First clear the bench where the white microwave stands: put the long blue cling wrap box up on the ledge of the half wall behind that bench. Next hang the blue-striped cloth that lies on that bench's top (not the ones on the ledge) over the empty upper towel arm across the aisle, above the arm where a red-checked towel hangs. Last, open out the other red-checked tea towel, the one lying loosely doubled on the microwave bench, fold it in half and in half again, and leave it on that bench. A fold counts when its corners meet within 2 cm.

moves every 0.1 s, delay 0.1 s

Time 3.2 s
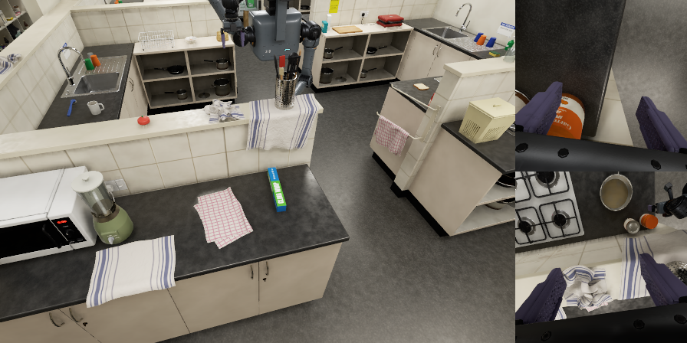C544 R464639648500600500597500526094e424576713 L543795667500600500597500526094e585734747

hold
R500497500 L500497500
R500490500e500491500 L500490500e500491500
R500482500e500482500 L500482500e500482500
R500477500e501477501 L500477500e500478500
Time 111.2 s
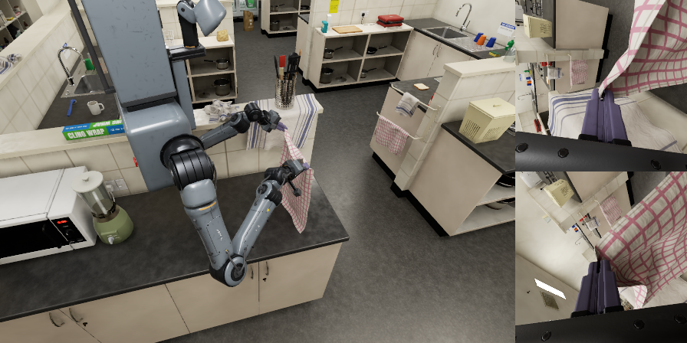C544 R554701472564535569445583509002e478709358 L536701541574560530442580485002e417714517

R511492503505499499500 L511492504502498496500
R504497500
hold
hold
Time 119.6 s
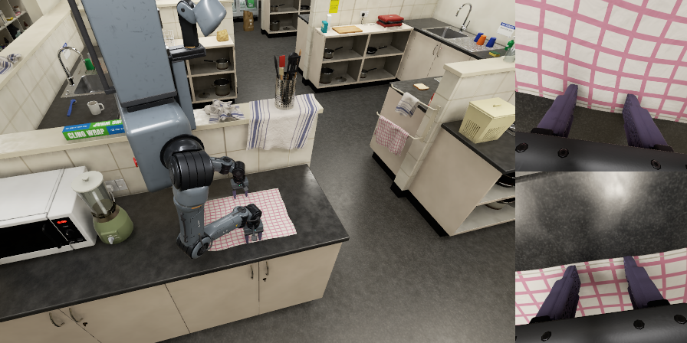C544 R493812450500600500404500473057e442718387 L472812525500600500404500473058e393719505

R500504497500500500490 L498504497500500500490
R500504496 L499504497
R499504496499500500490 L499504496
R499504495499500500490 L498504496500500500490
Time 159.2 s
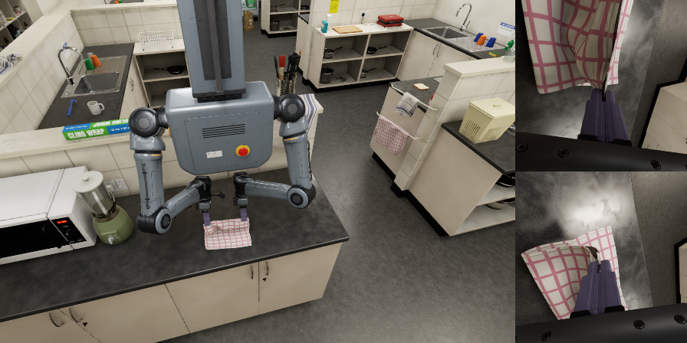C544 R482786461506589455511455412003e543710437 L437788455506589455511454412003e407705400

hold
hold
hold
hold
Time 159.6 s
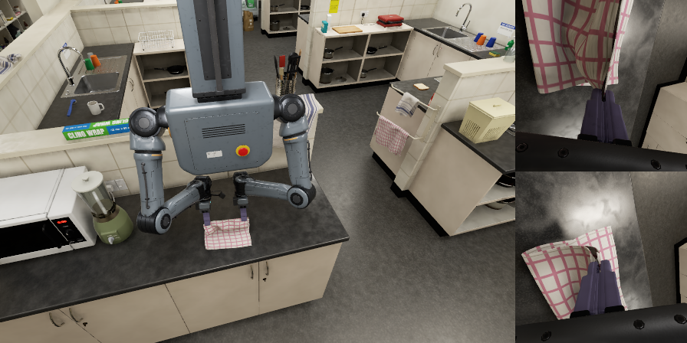C544 R482786461506589455511455412003e543710437 L437788455506589455511454412003e407705400

hold
R500502498504500501500 L501501498505500501500
R500503497509500501500 L501503497510500501500
R500503494511500501500 L500504494511500501500
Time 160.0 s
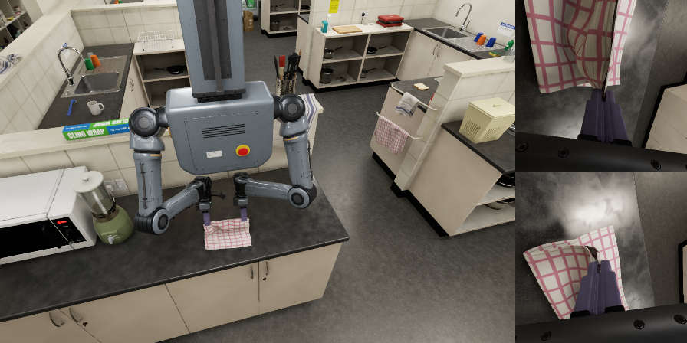C544 R482787461505592461511460409003e546709436 L437788455505592461511461409003e403704398

R501503496512500502500 L500503497512500501500
R501503496513500502500 L501503497512500501500
R500503495513500501500e516498507 L501503495512500501500
R501504496512500501500e513500509 L501503497513500501500
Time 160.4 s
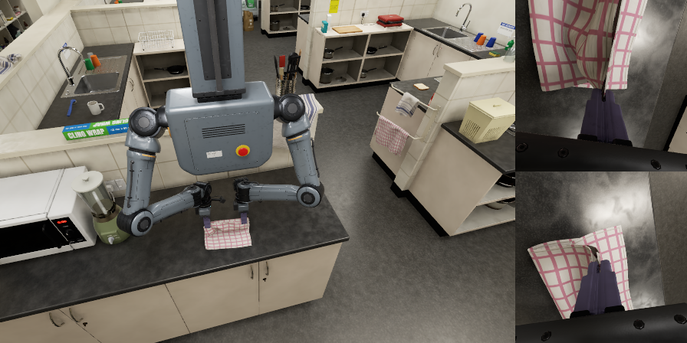C544 R482788459503598479512479403003e554707437 L437790453503598479512478403003e387700397

R500503496512500501500e512500509 L500502497513500501500e448498527
R501503496512500501500e510501509 L502502496512500501500
R501503496512500502500 L501503496512500501500
R501503496512500502500 L501504494512500501500
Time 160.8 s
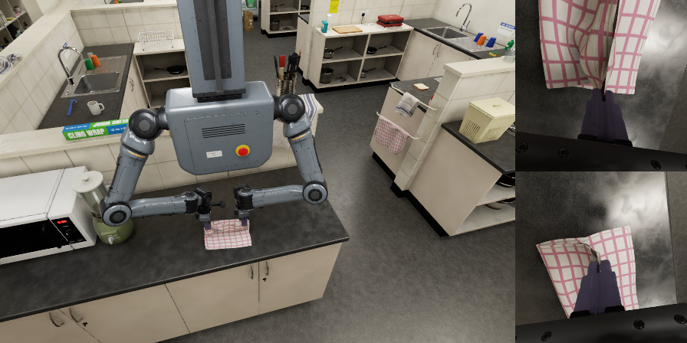C544 R482789457501600495512495401003e557707440 L437791452500600495512495401003e371700407

R501504495512500501500 L500504493511500501500
R500506495512500501500 L500505494511500501500
R500507495511500501500 L501507495511500501500
R501507495511500501500 L502507495511500501500
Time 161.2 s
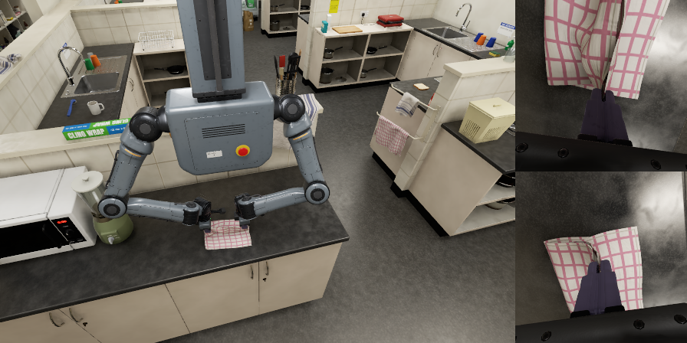C544 R482791455498599513512513402003e558706439 L437793449499599513513513402003e365702418

R501507495511500501500 L501507495511500502500e510505498
R501507494511500501500 L501507495511500502500e511505497
R500507495511500502500 L501507496511500501500e511504495
R500507495511500502500 L501506495510500501500
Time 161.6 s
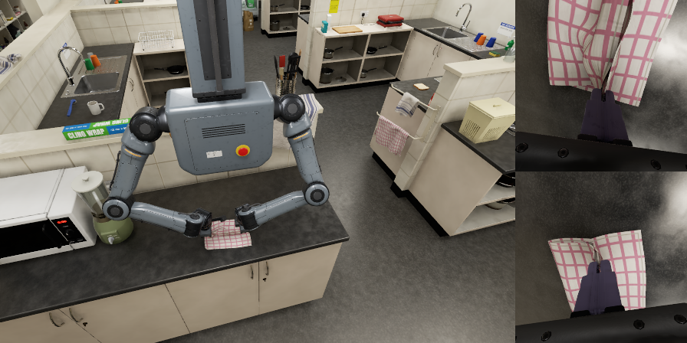C544 R483795453496595531512531406003e556705436 L438796447496595531512532406003e370704416

R501507495511500501500 L500506495510500501500
R501507495511500501500 L501506495511500501500
R500506495510500501500e489496486 L501506495511500502500
R501506496509500501500e489494483 L501506496510500501500
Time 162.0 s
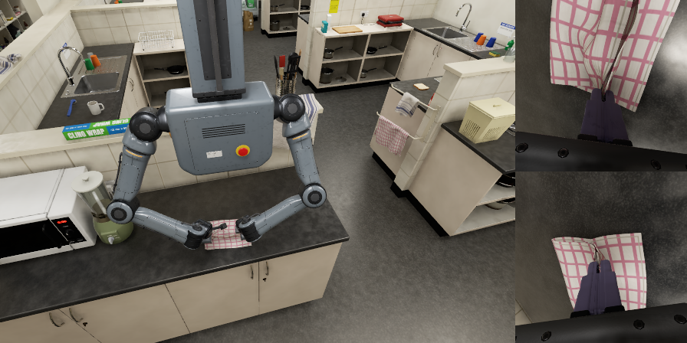C544 R483798451494589546511547412003e552705432 L438799445494588546511547412003e376706413

R501505496508500501500e490496487 L500505496508500501500e512500491
R500502498 L499502498
hold
L500500501
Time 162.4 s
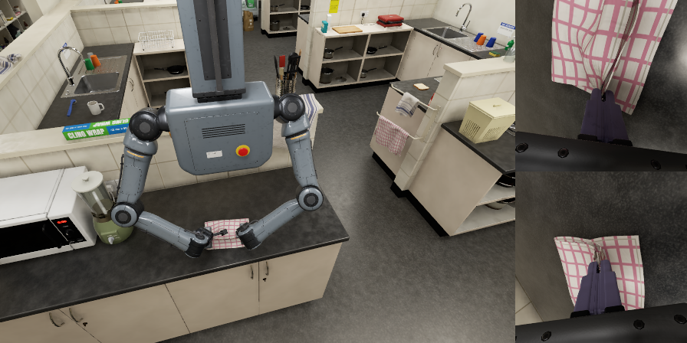C544 R483799449493585552511553416003e549704429 L438800444493585552510553416003e379706411

hold
hold
R501503497501499500500 L501502497501499500500
R501506493503499500500 L502506492502499500500e510497487
R501508490503499500500 L502508488503499500500e512496485
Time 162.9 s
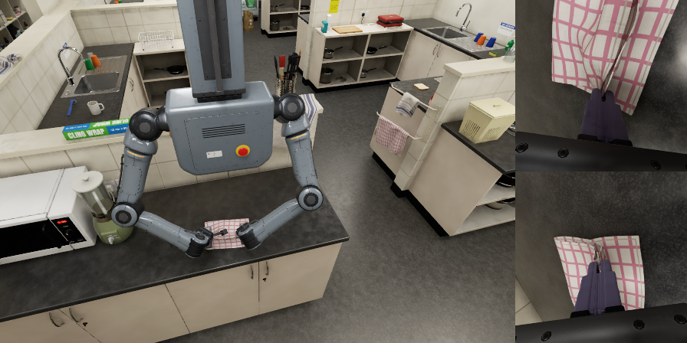C544 R484800449493584553511554416003e548704428 L438801443493584553511554416003e381705408

R501509490502499501500 L501509487
R501510493502499501500 L501510493502499500500
R501511497 L501510497502499500500
R500510500501500500500 L499509499
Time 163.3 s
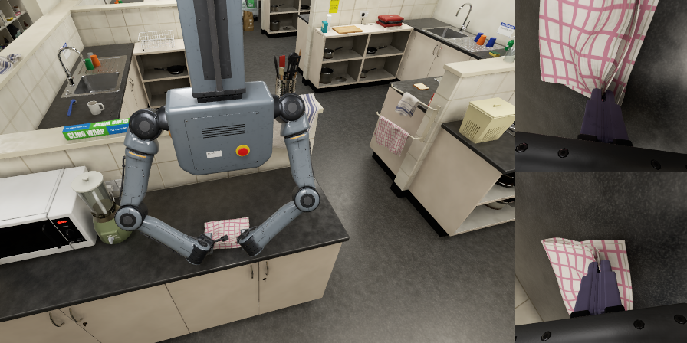C544 R484804445491582556512557418003e544704427 L439805439492582556512557418003e386706406

R499507503 L499507503
R500504503 L500505504
R500502502
hold
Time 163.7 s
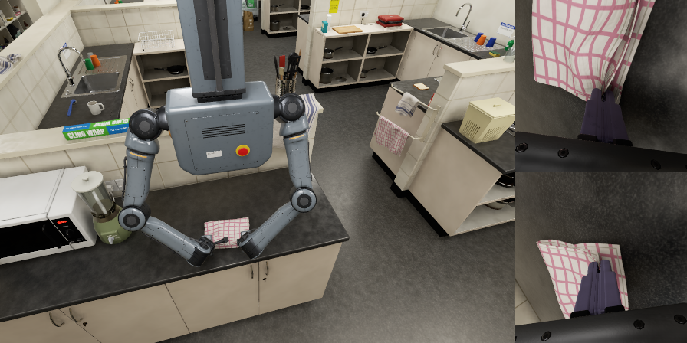C544 R484807446491582557512557419003e543705428 L439808440492582556512557419003e387706407

L499500500
hold
R500500501500500500510 L500500500500500500505
R500499502500500500505 L500499502
R500498503500500500509 L500499503500500500509
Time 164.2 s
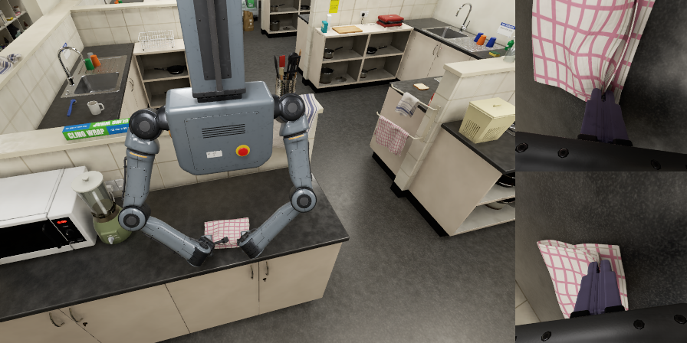C544 R484807446491582556512557419003e543705428 L439808440492582556512557419003e387706407

R500498503 L499499503
R500498502500500500505 L499498503500500500506
R500498502 L499498503
R500496500 L500496500
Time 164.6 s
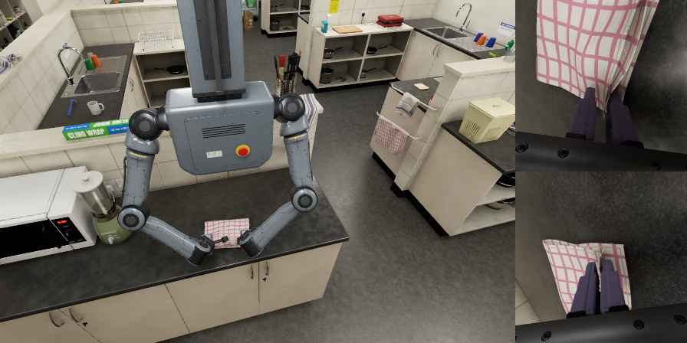C544 R484806447491582556512557419018e544705428 L439807441492582556512557419018e386706407

R501492492 L502491492
R502487483 L503487483
R502485480e502489484 L503485479e501489481
R503483481499500500512e506486483 L504483481499500500511e500485477
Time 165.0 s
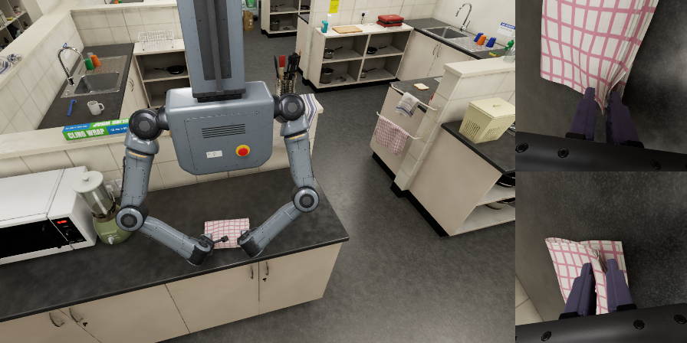C544 R485802443491582556512557419018e546702424 L439803437492582556512557419018e386703402

R505479483494500499500e515487488 L506480484494500499500e496483478
R508476487489500498529e524485491 L508476488490500499529e490484483
R509473491485500498500 L510473491486500498500
R510471492483500498540 L512472492483501498526
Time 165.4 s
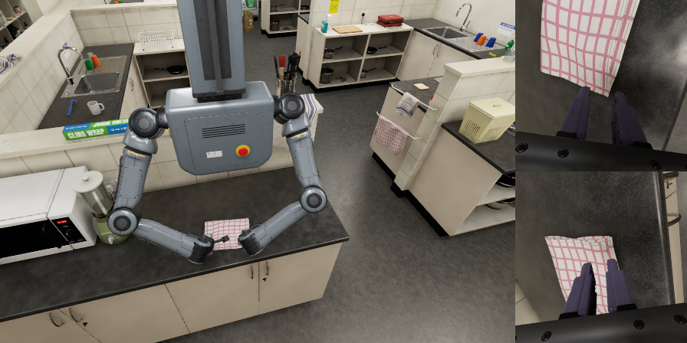C544 R487794436493587549513549414022e552697420 L442795431493587549513550414036e384698396

R510472493483500498500 L512471493482501498500e498487487
R509474493485500498520 L511474493484500498509e504488485
R506480495488500498500 L509480495488500498500e506493489
R504487497492500499500 L506487498492500499500e507495491
